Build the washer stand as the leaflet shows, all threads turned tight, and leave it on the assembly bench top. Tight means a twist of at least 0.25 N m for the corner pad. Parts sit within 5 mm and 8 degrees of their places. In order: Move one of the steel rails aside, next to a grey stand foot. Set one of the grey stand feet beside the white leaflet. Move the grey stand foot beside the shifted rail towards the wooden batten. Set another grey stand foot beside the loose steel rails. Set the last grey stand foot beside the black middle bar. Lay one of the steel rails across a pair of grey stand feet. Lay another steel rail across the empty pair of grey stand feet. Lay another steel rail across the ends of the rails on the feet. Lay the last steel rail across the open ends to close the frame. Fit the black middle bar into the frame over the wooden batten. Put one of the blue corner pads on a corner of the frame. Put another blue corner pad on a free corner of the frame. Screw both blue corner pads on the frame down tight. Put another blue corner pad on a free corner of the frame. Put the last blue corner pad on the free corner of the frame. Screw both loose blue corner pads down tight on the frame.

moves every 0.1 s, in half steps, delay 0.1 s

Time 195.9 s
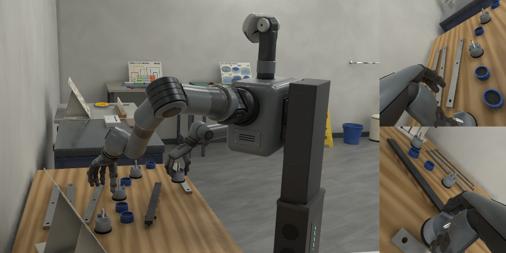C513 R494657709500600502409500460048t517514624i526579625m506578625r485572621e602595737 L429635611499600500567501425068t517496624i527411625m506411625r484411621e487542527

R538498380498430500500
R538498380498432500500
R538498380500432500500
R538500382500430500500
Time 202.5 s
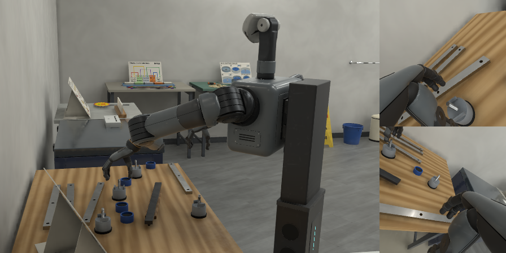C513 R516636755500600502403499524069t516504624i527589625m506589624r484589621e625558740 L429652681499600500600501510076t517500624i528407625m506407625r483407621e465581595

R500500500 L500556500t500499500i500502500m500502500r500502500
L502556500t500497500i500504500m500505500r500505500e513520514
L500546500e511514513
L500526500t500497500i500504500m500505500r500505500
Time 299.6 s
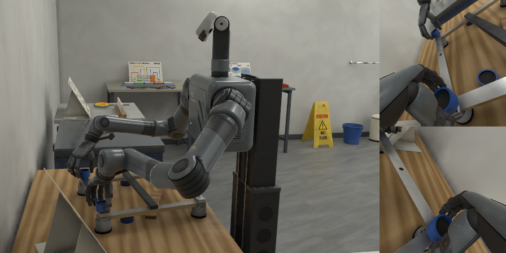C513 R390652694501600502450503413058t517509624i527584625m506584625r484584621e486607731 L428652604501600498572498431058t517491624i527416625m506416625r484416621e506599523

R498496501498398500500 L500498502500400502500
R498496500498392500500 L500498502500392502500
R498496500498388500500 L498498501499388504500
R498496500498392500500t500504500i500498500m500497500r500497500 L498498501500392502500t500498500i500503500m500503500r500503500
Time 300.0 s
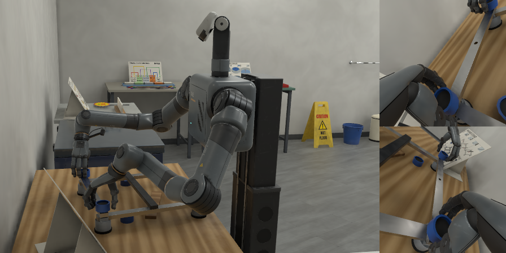C513 R390652694500600501516501401058t517509624i527584625m506584625r484584621e472601729 L428652604501600499600499490058t517491624i527416625m506416625r484416621e512612533

R498494500498410500500t500506500i500495500m500495500r500495500 L501496502500412502500t500496500i500505500m500505500r500505500e485540585
R500494500500436500500m500495500e451470471 L501496502498438501500m500505500
R500496498502466500500t500505500i500495500m500495500r500495500 L502498500498466501500t499496500i500505500m500505500r500505500
R500498500500488500500t500499500i500499500m500499500r500495500 Lt499496500i500504500m500504500
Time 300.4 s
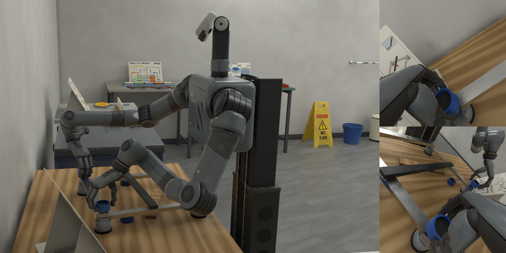C513 R390651694499600501568501426049t517514624i527580625m506580625r484580621e457594720 L428652605500600499589501546050t517488624i527420625m506420625r484420621e511621550

Rt500507499i500496499m500498499 Li500501500r500503500
Rt501518497i499490499m500496499r500497500 Lt500501500m500501500
R500500500502504500500t502527495i499486498m500493499 L500500500500504500500t501491499i500506499m500503499r500505500
R500502500500522500500t502523496i499487498m500494499 L500502500500522500500t502481496i499512498m500506498
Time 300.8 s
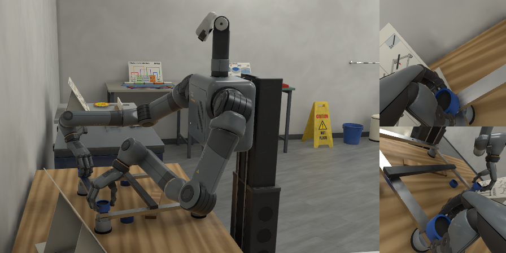C513 R390651694500600500569501428046t517516623i526579625m506578624r485575621e456593719 L428652605499600499588501547048t517486624i526421625m506422625r485424621e511622552

R500504500500548500500i499486498m500492499r500497500 L502506499500544500500t502476495i499514498m500508498
R502506500500578500500t502518497i499488498m500493499 L500506498502574500500t501480496i499512498m500506498
R502506500500600500500t503515498i499490499m500494499e582526561 L500504498502598500500t501483497m500507499r500502500
R500506500500610500500t503513498i499491499m500495499 L500504498500608500500t501486498i499510499e495432402
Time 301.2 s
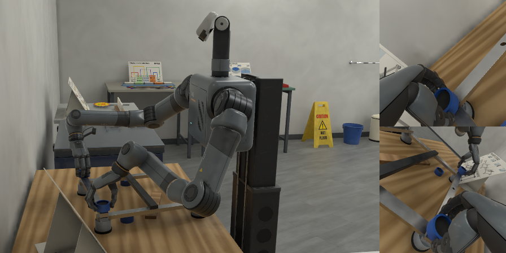C513 R390652694500600501533501406044t516517623i526578625m506578625r485572621e463596724 L428652604499600499600501508044t517483623i526422625m506422624r485428621e513618543

R500506500500610500500t503511498i499492499 L498504500500610500500t501488498i499509499m500507499
R500504500498606501500t502510499i499493499m500496499 L498504500500606498500t501490499i499508499m500506499
R502504500498600501500e585528523 L500504500502598499500t501490499
R500504500500596502500 L499504498502590499500t501491499m500505499
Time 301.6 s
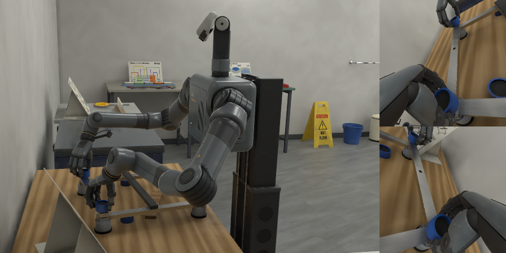C513 R390652695500600502457502410045t517516623i526578625m506577624r485572621e481600735 L428652604499600499576500435045t517484623i526423625m506423624r485430621e508602525

R500504500500594502500m500497500 L499504498500584498500i500506499
R500506498500594502500e555550470 L499506498500582500500
R500506498500598502500 L499506498500582500500t500491499e447472522
R500504498500602500500 L498504500500584498500
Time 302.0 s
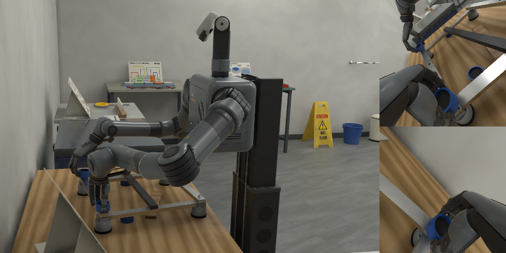C513 R390652695500600502409501459045t517516623i526578624m506577625r485572621e495608734 L427652604499600499524500403044t517484623i526423624m506423624r485430621e496587521

R500506498500608500500 L498504500500592498500
R498506500502610500500 L498502501500600498500
R500506500502610500500 L500502502500606498500
R500506500502608500500 L500502502500612500500
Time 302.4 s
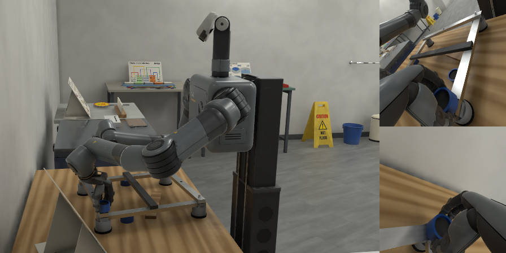C513 R390652694501600501406501535045t516516623i526578624m506577625r485572621e497621718 L427653604499600500457500410044t517484623i526423624m506423624r485430621e484586531

R498506500502602500500 L500502502500614500500
R498506500502598500500t503510499i499494500 L500502502498614500500t500493500i500505500m500503500e444478591
R498506500502590500500t502507500i500496500m500498500 L500504502498608500500t500495500i500504500
R500506500502572499500t501503500i500499500m500499500 L500504502498590500500t500498500i500501500m500501500
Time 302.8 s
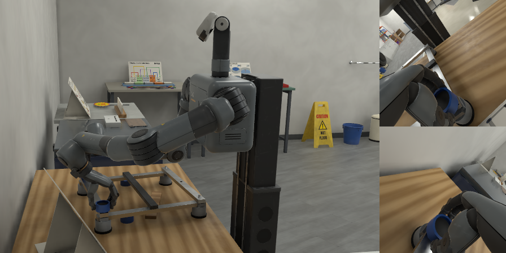C513 R391653694501600501461500592045t516515624i526577625m506577625r485572621e485626694 L427653605500600500402500481044t516484624i526424624m506424625r485430621e469582554

R500506500502548499500t501500500i500501500m500501500r500501500 L500502502498562500500t500500499i500499500m500499500r500499500e480480540
R498504500502510499500t500499500i500502500m500502500r500502500 L500502500498512500500t500501500i500498500m500498500r500498500e487476511
R500502500500474500500t500499500i500503500m500503500r500503500e516502527 L500502500500464502500t500501500i500497500m500497500r500497500
R502500500500442500500t500498500i500503500m500503500r500503500 L500500500500424502500t500502500i500497500m500497500r500497500
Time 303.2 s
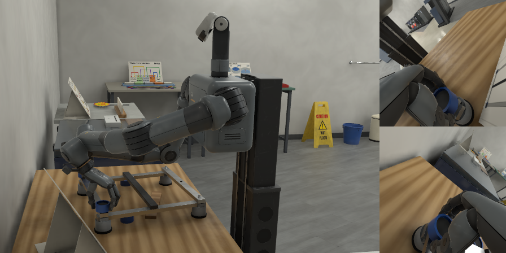C513 R390653694501600501475499597048t516514624i526579625m506578625r485573621e481625689 L427653605500600499400500500046t516486623i526422624m506423625r485428621e467578558

R502498500500420500500t500495500i500505500m500506500r499507500 L502498499500400500500t500505500i501495500m500494500r499493500
R502496500500408500500r499510500 L500498498502390500500r499489500
R502496500500402500500t500497500m500503500e553488587 L500498498501386502500
R500496500500398500500 L500498498500388502500
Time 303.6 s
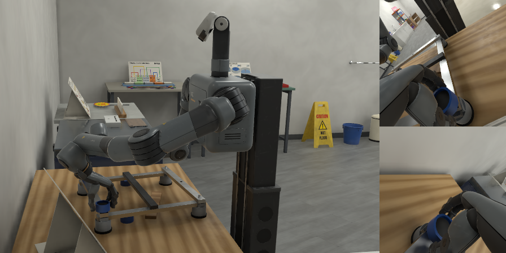C513 R390653694502600502426500567058t516509624i527584625m506584625r484582621e491626703 L427653605500600499425499434056t516490623i527417624m506417625r484419621e473581545

R500498500498392500500 L500498498502390500500
R500498500498390500500 L500498500502398500500
R500496500498392501500 L500498500502406500500e556492442
R500496500498396501500 L502498500501414502500
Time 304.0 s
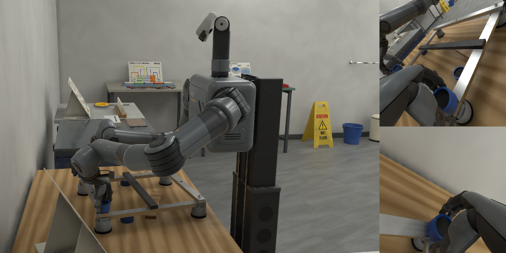C513 R390653694501600503400501494058t516509624i527584625m506584625r484584621e498619722 L427653604500600498494498400057t516491623i527417624m506416625r484416621e486583527

R498496501498402500500 L502498500501418502500
R498496501498406500500 L501498502501420502500
R498496500498406500500 L501498502502418500500e553556493
R498496500498406500500 L501498502501414502500
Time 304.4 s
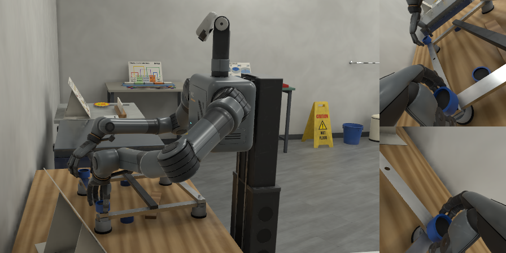C513 R390653695500600503429502429058t516509624i527584625m506584625r484584621e492605736 L427653604500600498552499415057t516491623i527417624m506416625r484416621e496584520

R498496500498406500500e428476484 L501498502500410502500
R498496500498398500500 L501496502500402502500
R499496498499394498500 L500498502500394502500
R498496500499390498500 L498498501500390502500
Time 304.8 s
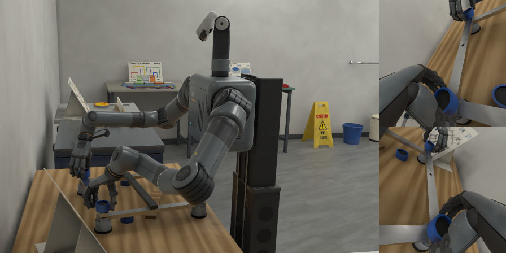C513 R390652694499600502493502400058t516509624i527584625m506584625r484584621e477598734 L428652604501600499595499467057t516491623i527417624m506416625r484416621e507601524

R498496500499390498500t500504500i500497500m500497500r500497500 L498498501498392501500t501495500i500503500m500503500r500503500
R499496498499410498500t500506500i500495500m500495500r500495500 L500496500498412501500t501493500i499505500m500505500r500505500e486548581
R499494498500436500500m500495500 L502496500498438501500m500505500
R500496498500464500500t500505500i500495500m500495500r500495500 L502498500498466501500t500495500i500505500m500505500r500505500
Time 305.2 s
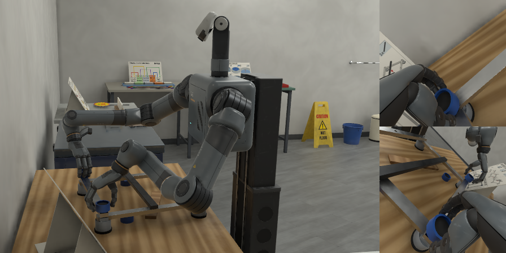C513 R390652694499600500560501420051t516513624i527581625m506581625r484581621e459593723 L428652604500600500593500536050t517487623i527420624m506420625r484419621e508615542

Rt500499500i500499500m500499500r500495500 Lt501494500i500502500m500501500r500505500
Rt501509499i500495499m500498499r500495500 Lt501484498i499508499m500503499
Rt502520496i499489498m500495498 Lt502475495i499513498m500505498
R500500500500504500500t502526495i499486498m500493498 L500500500500504500500t502478496i499512499
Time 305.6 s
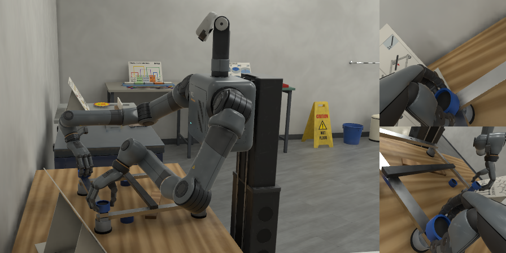C513 R390651694499600500568500427046t517516624i526579624m506578625r485575621e456592720 L428652605500600499589501545045t516484624i526422624m506422625r485424621e507617546

R500502500500522500500t502521496i499488499 L500502498500522500500i499513498m500507499r500503500
R500504498500548500500i499487499m500492499r500497500 L500506498500544500500t502482497i499512499
R500504498502578500500t502517497i499489499m500493499 L499506498500574500500t502484497i499510498m500506499e510460426
R500506500502598500500t502515498i499490499m500494499 L499506498500598498500t502486498i499508499m500505499
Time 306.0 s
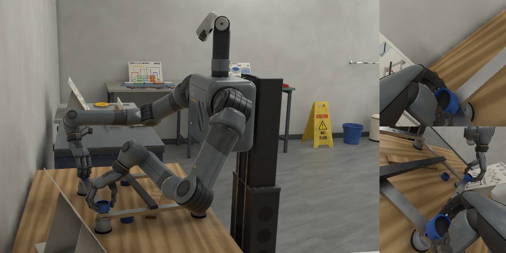C513 R390652694499600501548501412044t516517623i526578625m506577624r485573621e459593723 L428652605499600499597501524044t516483623i526422625m506422624r485427621e508615542

R500506500500608502500t502513498i499492499m500495499 L500506498500610498500t502487498i499507499m500504499
R500506502500610502500t502511498i499493499 L500506498502610500500t502488499m500503500e484414424
R500506502500606502500t502510499i500494499m500496500 L500506500502604500500t501489499
R500506502500598502500t502509499 L500508500500596498500
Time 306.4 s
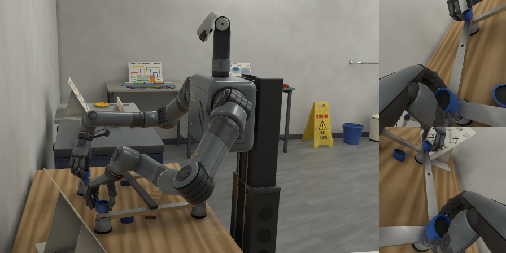C513 R390652694499600502463502407045t516516623i526578624m506577624r485572621e482599736 L428652604499600499581500441045t516484623i526422624m506422624r485427621e504596521

R500506500500594502500m500497500 L498508500500590498500i499507500
R500506500500594500500e562536493 L499508498500584498500
R500506500500594500500 L499508498500580498500t502489499i500506500e447450514
R500506500500598502500 L499508498500582498500t502490499
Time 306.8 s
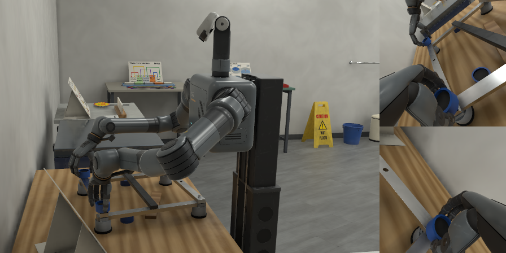C513 R390652695500600502417501444045t516516623i526578624m506577625r485572621e492603737 L427652604499600499538499407045t516484624i526422625m506422625r485428621e495582519

R500506500500602502500 L498508500500586498500
R500506500500608500500 L498506500500592498500t501491499
R500506498502610499500 L500506500500600498500t500491499
R500508498502610499500 L500506502500608498500
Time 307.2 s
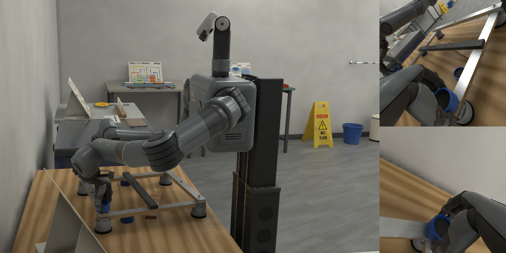C513 R390652695500600501401500517045t516516623i526578624m506577625r485572621e498617725 L427652604499600500475500403045t517484624i526422625m506422625r485428621e485580527

R500508500502606500500 L500506502498612500500
R500506500502602500500 L500508502498614500500e441490595
R500506498500596498500 L500508502498614500500e447486596
R500508498500590498500t501508500i500496500 L500506502498610500500t500493499i500504499m500502499e460488587
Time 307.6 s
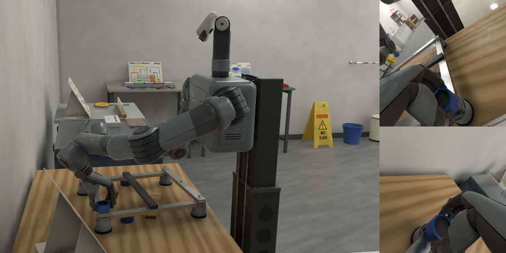C513 R391652694500600501440499580045t516516623i526578624m506577625r485572621e490625705 L427653605499600501412500452045t517484624i526422625m506422625r485428621e472580545

R500506498502572499500t501503500i500499500m500499500 L500504502498592500500t500498500i500501500m500501500
R500506498502548499500t500499500i500501500m500501500r500501500 L500504500500562500500t500501500i500499500m500499500r500499500
R500506500500510498500t500499500i500501500r500502500 L500504500500514500500t500501500i500499500m500498500r500498500
R500504500500474498500t500498500i500502500m500502500r500503500 L500504500500466500500t500502500i500498500m500498500r500497500
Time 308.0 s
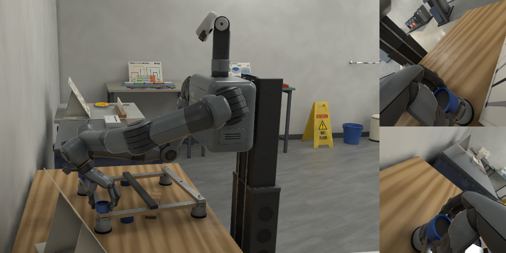C513 R391653694501600501481499598048t516514623i526579624m506578625r485572621e481624692 L427653605500600501400500506047t517485624i526421625m506422624r485427621e467578558

R500500500500440500500t500497500i500503500m500503500r500503500 L500500500500426500500t500503500i500497500m500497500r500497500e518506453
R500498500500420500500t500494500i500505500m500506500r499507500e550502574 L502498500500400500500t500506500i500495500m500495500r499493500
R502498500500408500500t501496500i500503500r499510500 L502496499500390500500m500496500r499491500
R502498500500402500500i500502500m500503500 L502498499500388500500t500503500i500498500e552504406
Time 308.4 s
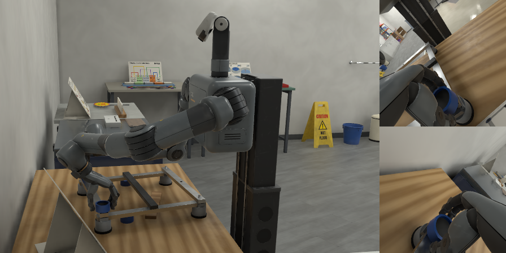C513 R390653694501600502439499579056t516510624i527583624m506582625r485578621e487625701 L427653605499600500413499451055t517489624i527417625m506417624r485422621e470579549

R502496500498398500500 L500498498502388500500
R500496500498394500500 L500498498502390500500
R500496500498390500500 L502498500502398500500
R500496502498390500500e504434594 L502498500502406500500
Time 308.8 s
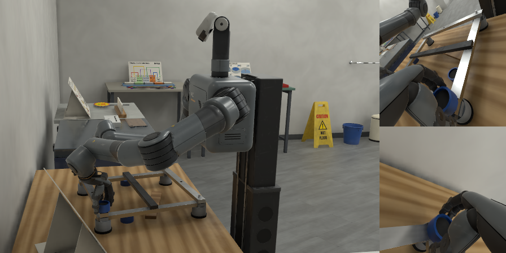C513 R390653694501600503401501515058t517509624i527583624m506584625r484584621e497620719 L427653604499600499476499403058t517491624i527416625m506416624r484416621e482580531

R500498502498396500500 L502498500502412500500
R498498501498402501500 L501498502501418502500
R498496501498406501500 L503498503501420502500
R498496501498408500500e447452522 L503498503502420500500
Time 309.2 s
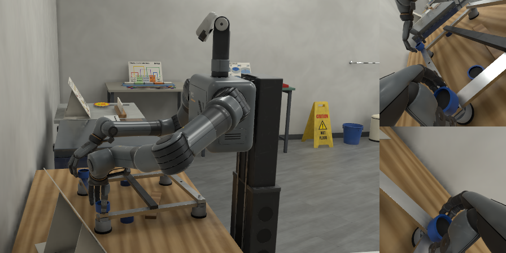C513 R390653694500600503423502436058t517509624i527583624m506584625r484584621e492603738 L427653604499600499546499411058t517491624i527416625m506416624r484416621e495581519

R498496500499408498500 L501498502502416500500
R496496499498406500500 L500498502500410502500
R496496499498400500500 L500498502500402502500
R498496500499394498500 L500498502500394502500
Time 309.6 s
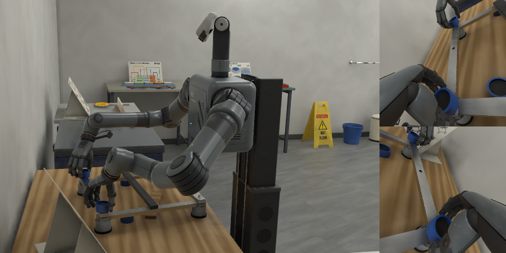C513 R390652694499600502483502402058t517509624i527584624m506584625r484584621e477597736 L428653604500600499591499458058t517491624i527416625m506416624r484416621e505598523

R498496500499392498500 L500498502500390502500
R498496500500394498500t500504500i500497500m500497500r500497500 L500498500498392501500t500496500i500502500m500503500r500503500
R499496498500410498500t500506500i499494500m500495500r500495500 L500498500498412501500t500494500i500505500m500505500r500505500e487550579
R498496500500434498500t500506500m500495500 L502496500498440501500t500494500
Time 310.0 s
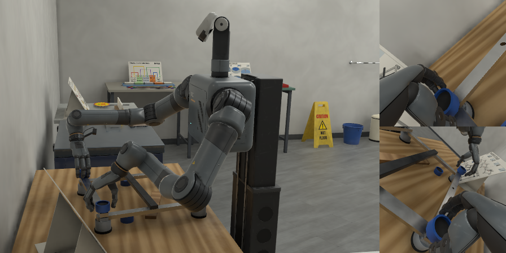C513 R390652694499600501548501412055t517511624i527582624m506583625r484583621e463594727 L428652604500600500597500524055t517489624i527417625m506417624r484417621e506611536

R500496500500464500500t500505500i500495500m500495500r500495500 L502498500498468500500t500495500i500505500m500505500r500505500
Ri500498500m500499500r501494500 Lt501500500i500501500m500499500r500505500
Rt501515498i499492499m500497499 L501498502498498500500t501493500i500504500m500501500
Rt502526495i499486498m500494498 Lt501483497i499509498m500503499
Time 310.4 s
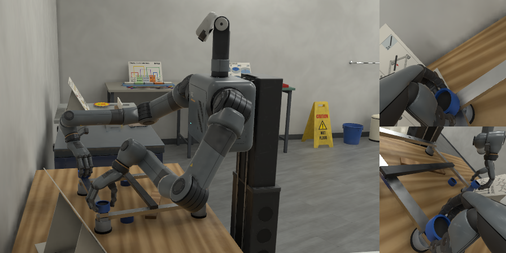C513 R390651694499600500566501425048t517514624i526579625m506578625r485576621e457591721 L428652604500600499590500544049t517486624i526421625m506421624r485423621e504615543

L500500500t502474495i499514498m500507499
R500498498500504500500t502521496i499485498m500493499r500497500 L500500500500504500500t502479496i499512498m500505499
R500502498500522500500t502518497i499487499 L500502498500522500500i499513498m500507499r500503500
R500504500500546500500t502515497i499489498m500495499 L500506498500544500500t502483497i499511499
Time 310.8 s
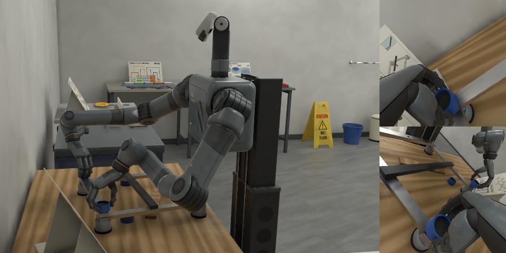C513 R389652694499600501564501423044t516517623i526578625m506577624r485573621e457592721 L428652605500600499591500542044t516483623i526422625m506422624r485425621e504615543

R500506500502576500500t502513498i499491499m500496499 L499506498500574500500t502485498i499509499m500506499r500503500e512458429
R500506500502600500500t502511499i499492499m500497500 L499506498500598500500t501487498i499508499m500505499
R500506502500608500500t503510499i499493500 L500506498500608500500t501488498m500504499
R500506502500608502500 L500508498500610498500t501489498i500507499e486412431
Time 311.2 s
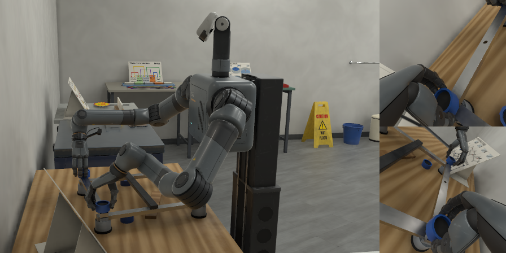C513 R389652694499600502509503400045t516516623i526578625m506577624r485572621e467595730 L428652604500600498599500484044t516484623i526422625m506422624r485428621e506607531

R500506502500602502500t502509499i499493499 L500508498502604499500t501490499m500503500e468406447
R502506500500598502500i499494499m500498499 L499506498502594499500
R502506500500594502500t501508499e569524513 L499506498502586499500t501489499m500504500
R500506500498592501500 L499508498500582498500
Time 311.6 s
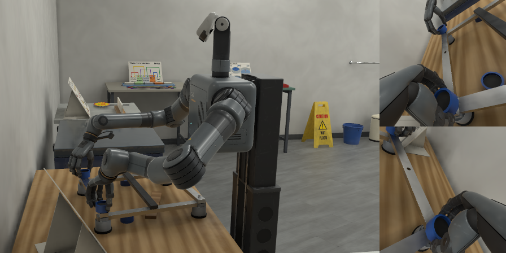C513 R389652695500600503440502420046t516516624i526578625m506577625r485572621e485598739 L427652604499600498563499422045t516484623i526422625m506422624r485428621e500588519

R500506500498594500500t502509499m500498500 L499508498500582500500
R500506498500598500500t502510499i499493499e540566454 L497508497500582500500e452478529
R500506498502602500500t502511499m500497500 L499508498500584498500
R500506498502606500500 L498506500500590498500
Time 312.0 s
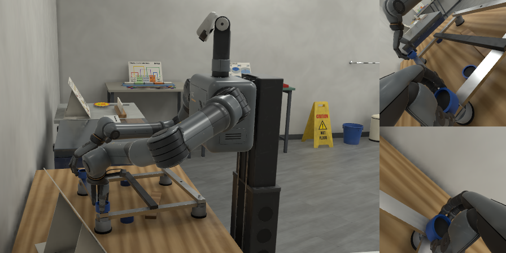C513 R390652695501600502402501478046t516516623i526578624m506577625r485572621e496607735 L427652604498600498508499400045t517484623i526422625m506422625r485428621e489575522

R500506498502608500500 L498506500500600498500
R500508500502608500500 L498506501500608498500
R498508500502606500500 L500506502500612498500t500490499e439502590
R499508498502602499500 L500508502500614498500
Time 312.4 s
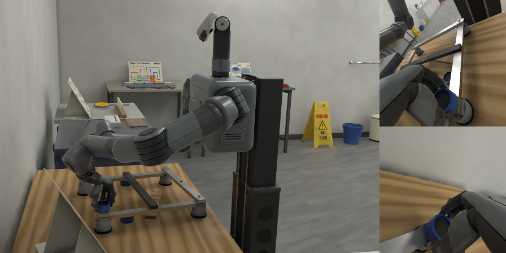C513 R390652694501600501421500562045t516515623i526578624m506577625r485572621e492623712 L427652604498600500431499428045t516484623i526422625m506422625r485428621e475578539

R499508498502596499500 L500508502499612498500
R499508498500590498500t502508500i500495500m500499500 L500508502498610500500t501493499i500505499m500503499e462492585
R500506498500572498500t501503500i500499500 L500508502498592500500t500498500i500502500m500501500e473490567
R500506498502548499500t500499500i500501500m500501500r500501500 L501506502499562498500t500501500i500499500m500499500r500499500
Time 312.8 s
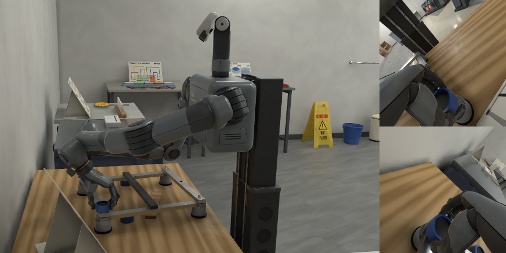C513 R391653694501600500473500596046t516515624i526578624m506577625r485572621e482624696 L427653605498600501400498495045t517484623i526422624m506422624r485428621e467576556

R500506500502510499500i500501500m500501500r500502500 L501504502499514498500t500501500i500498500m500498500r500498500
R500504500500474500500t500498500i500502500m500502500r500503500 L500502500500466500500t500502500i500497500m500497500r500497500
R502500500500442500500t500497500i500503500m500503500r500503500e537502557 L500500498500426500500t500502500i500497500m500497500r500497500
R502496500500420500500t501495500i501505500m500506500r499507500 L502498499500402500500t500505500i500495500m500495500r499494500e528506431
